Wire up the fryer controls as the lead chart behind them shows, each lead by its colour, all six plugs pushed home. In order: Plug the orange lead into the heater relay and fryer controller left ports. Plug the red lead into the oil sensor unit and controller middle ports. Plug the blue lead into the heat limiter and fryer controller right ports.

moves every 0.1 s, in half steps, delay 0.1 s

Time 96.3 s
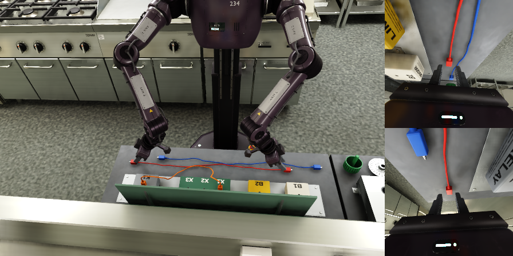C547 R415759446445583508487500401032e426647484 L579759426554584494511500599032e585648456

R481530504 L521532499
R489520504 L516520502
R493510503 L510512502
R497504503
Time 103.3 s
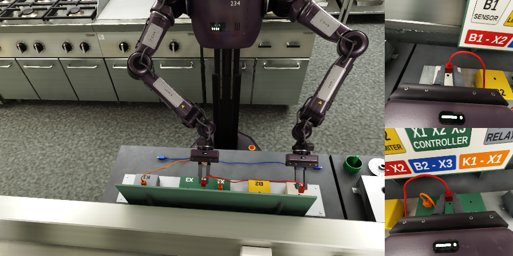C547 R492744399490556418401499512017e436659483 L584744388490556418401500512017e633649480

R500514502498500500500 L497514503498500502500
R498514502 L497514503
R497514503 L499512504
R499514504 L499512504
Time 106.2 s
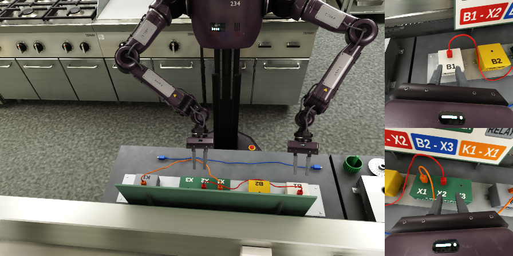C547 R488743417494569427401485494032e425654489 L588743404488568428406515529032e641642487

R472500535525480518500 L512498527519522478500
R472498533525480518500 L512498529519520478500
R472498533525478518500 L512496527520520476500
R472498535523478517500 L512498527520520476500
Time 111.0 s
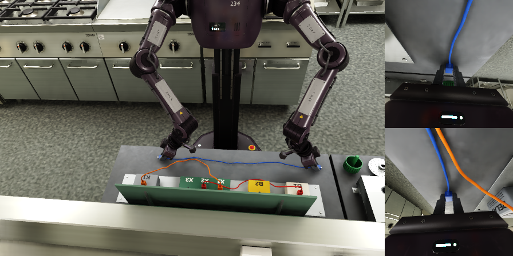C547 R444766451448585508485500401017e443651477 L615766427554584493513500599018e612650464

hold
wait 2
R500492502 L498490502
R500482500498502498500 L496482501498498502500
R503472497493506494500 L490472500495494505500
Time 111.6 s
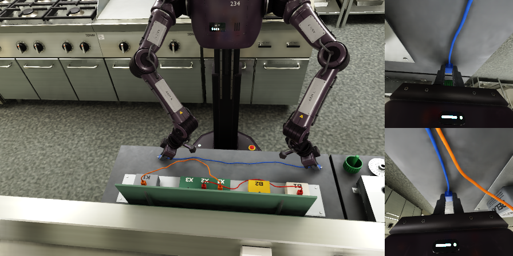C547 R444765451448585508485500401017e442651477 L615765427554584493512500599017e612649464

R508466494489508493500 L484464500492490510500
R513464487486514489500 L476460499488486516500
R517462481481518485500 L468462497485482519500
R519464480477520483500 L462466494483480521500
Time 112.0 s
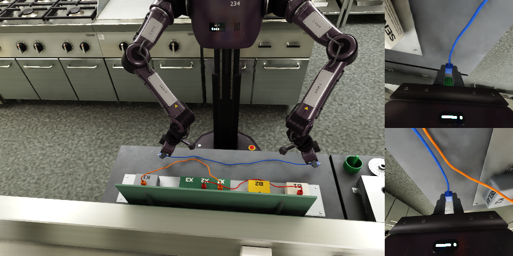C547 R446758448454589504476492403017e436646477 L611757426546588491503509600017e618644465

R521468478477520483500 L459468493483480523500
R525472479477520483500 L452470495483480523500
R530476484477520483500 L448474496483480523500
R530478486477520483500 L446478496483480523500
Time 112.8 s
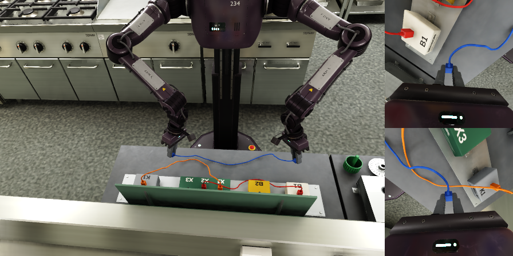C547 R460746439479595479441470425017e420639486 L586746423517595475463529588017e629639472

R532478485477520483500 L442478495481480522500
R530478484477520483500 L444478496483480523500
R530478484477520483500 L444478496483480523500
R532478487477520483500 L444478496481480522500e498502500
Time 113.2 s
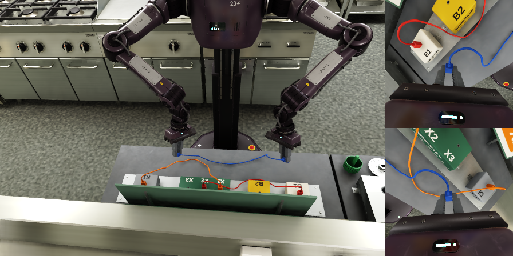C547 R466742435486593467428468439017e417639489 L575742422507594465446533578017e631640474

R530478486477520483500 L444478496481480522500
R529482482477520483500 L444480492483480523500
R525484479475520482500 L449484489482480525500
R519490471475518482500 L460490479481480522500
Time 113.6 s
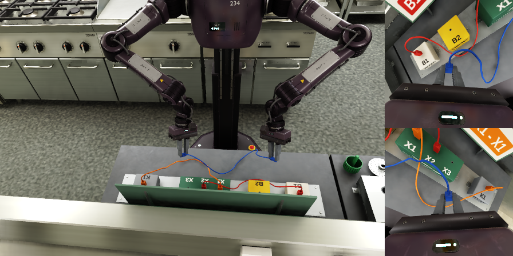C547 R472738431492588453415469457017e415640492 L562737420497588453429532563017e630641474

R514498466477518483500 L468498470481480522500
R509504461477520483500 L473504465483480523500
R505508458475520482500 L478506460483480523500
R504508456475520482500 L481508459480480524500
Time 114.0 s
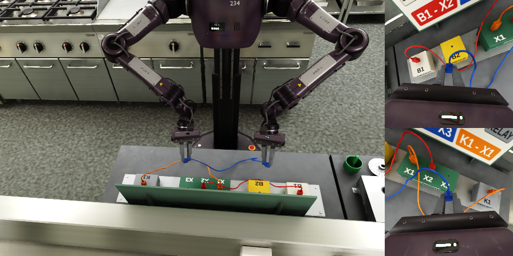C547 R475738423495579439406475476017e415643493 L555738412491580441415525547017e629645474

R504506456475520482500 L481508459481480522500
R502506455475520482500 L483506459481480522500
R501508457477520483500 L480508461481480522500
R501506457477520485500 L482508461481480522500
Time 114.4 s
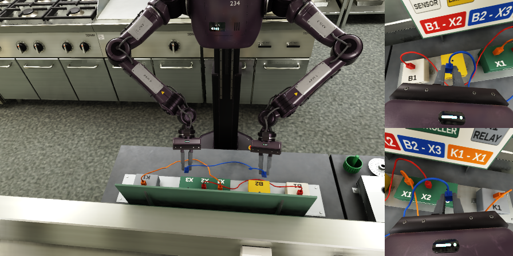C547 R476740412494567426401486495017e417648492 L551740403489569428406515529017e626650473

R503506460477518485500 L482506461483480523500
R502508466481514485500 L487506466485484519500
R501508476484512488500 L489508477487488513500
R501506486489508493500 L493508486492492508500
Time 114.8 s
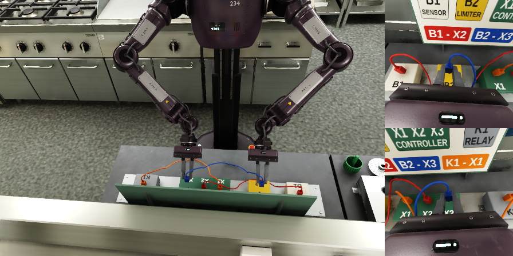C547 R476742403491556418401497510017e423653489 L548742394489558419401502515017e620655471

R501506494 L497508495497496503500
R500506500 L498504500
R500504502 L500502502
hold
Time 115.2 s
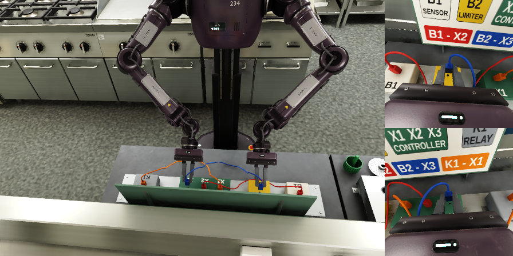C547 R476743401490554416401500512017e426655488 L547743393490556418401500512017e616658471

hold
hold
L500498502
hold
L502500502
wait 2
L500498502
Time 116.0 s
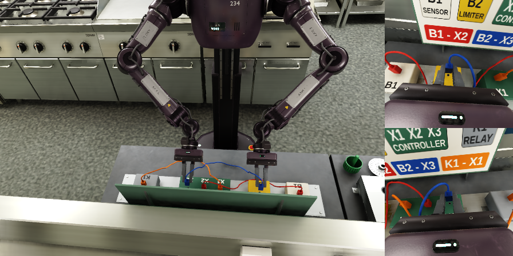C547 R476744401490554416401500512017e426655488 L547744392490556418401500512017e616658471

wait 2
R500502502498502500500 L500500502
R500506502 L500504502
R502510502 L500510502498500502500
R502512502 L499514504
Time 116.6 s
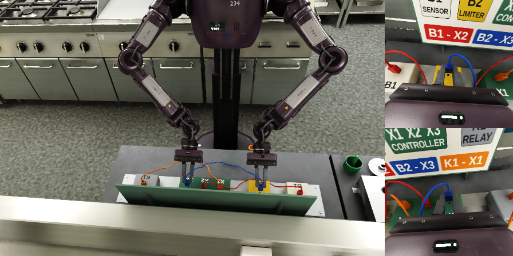C547 R476745401489553416401500513017e427656488 L547745392490556417401500512017e616659471

R501514504498500500500 L499514504
R501512504 L500512502
R500512502 L500512502
R500512502 L499512504
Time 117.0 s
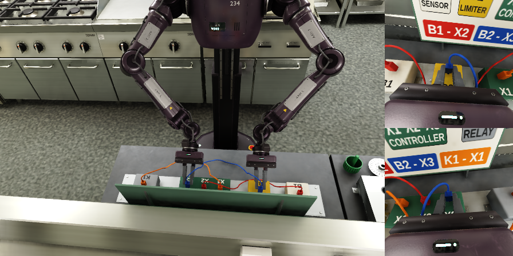C547 R476748401489552416401500513017e429657487 L547748392490555417401499512017e614660471

R501514504502500500500 L501514504500500498500
R499518504 L501518504502500498500
R501522506504498499500 L501524504504500499500
R501526506 L501528504
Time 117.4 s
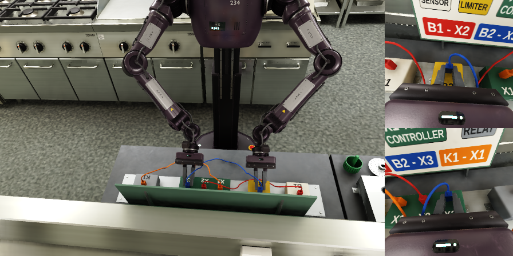C547 R476750401489552415401500513017e431659487 L547750393490554417401500512017e612662471

R501528506 L501528506
R500524508 L501522506507502497500
R500522508508500500500 L501524506
hold
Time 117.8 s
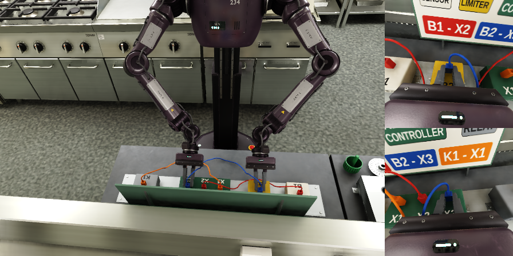C547 R476751401489551415401501513017e432660487 L547751393490554416401500511017e611663471

hold
R501512506504498501515e501496496 L501514504506502499515
R499504504502498500500 L500506502504502499500
R499502504 L500502502502502498500
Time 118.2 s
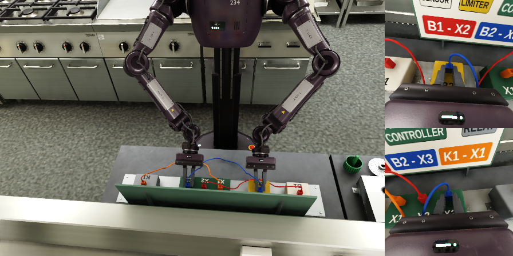C547 R476751401489551415401500513017e432660487 L547751393490554416401499512017e611663471

R499500504
R500492508502500500500 L500496508
R502482519500500500504 L502486517502500500510
R505472534500500500500 L505472534e519480498
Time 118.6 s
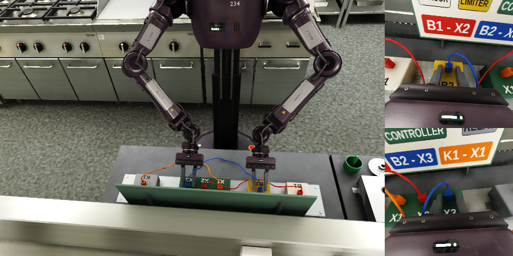C547 R476750403489553416401500513036e430658487 L547750394490555417401500512035e613662471

R506464546502500500509 L506462544502500498510
R505456550508496500500 L506454548507502497500
R507452551515494499509 L505448552513506497509
R507444549523492499500 L503442550521510497500
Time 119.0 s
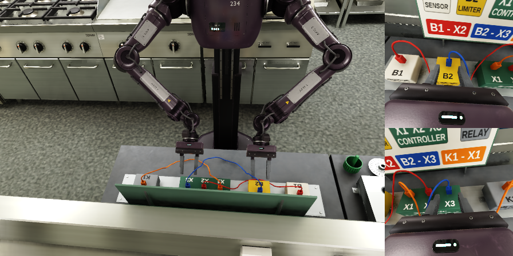C547 R477742412491556418401500511052e424653489 L548742403489558420401500513052e620657472

R509440549529490498510 L502440548526510496509
R508438547531488499500 L502438548528512494500
R506440546533486499500 L504438548530512494500
R504442544531488499500 L505442542530512494500
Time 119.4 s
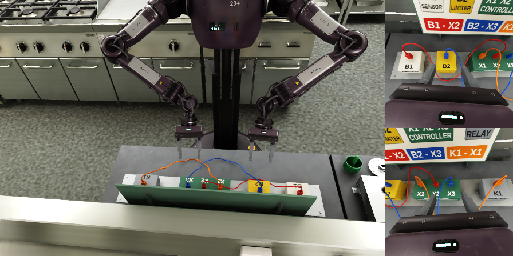C547 R480729423498573431400499502064e412648499 L548729414485573433403500522063e631649478

R503448540529492500500 L506448538526510494500
R502460529522494501500 L505460532520506494500
R501472521514496501500 L505472522513504497503
R499484514 L503484513
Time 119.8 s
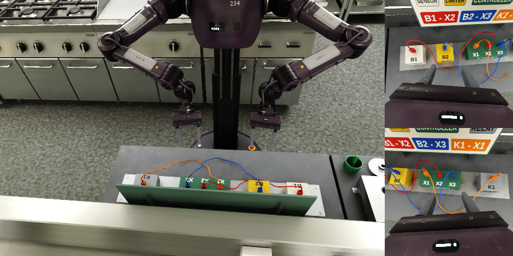C547 R480719430502584445400500495064e410645500 L549718421484584447404500529063e633645478

R500494508 L501492506502500498500
hold
L500500502500500500503
hold
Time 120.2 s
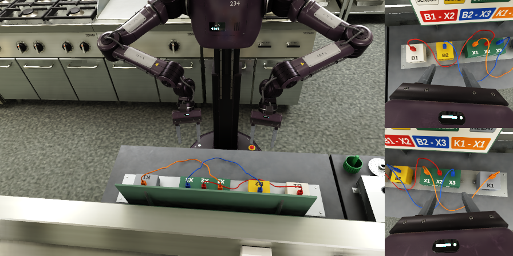C547 R480717431502585447400500495064e410645499 L550717422484585449404500529066e633644478

hold
hold
hold
hold
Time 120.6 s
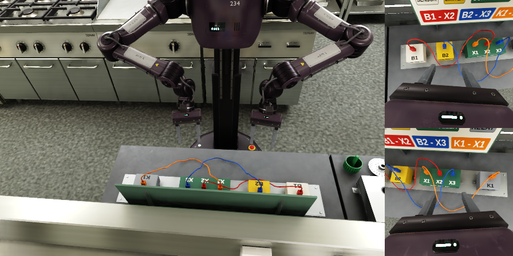C547 R480717431502585447400500495064e410645499 L550717422484585449404500529066e633644478

hold
hold
hold
hold
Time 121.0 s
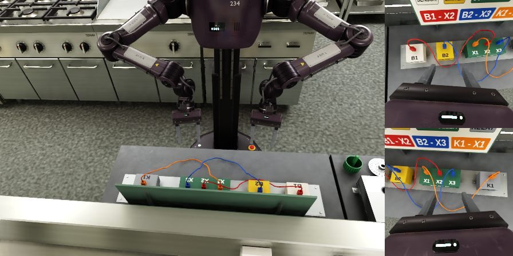C547 R480718431502585447400500495064e410645499 L550717422484585449404500529066e633644478

done
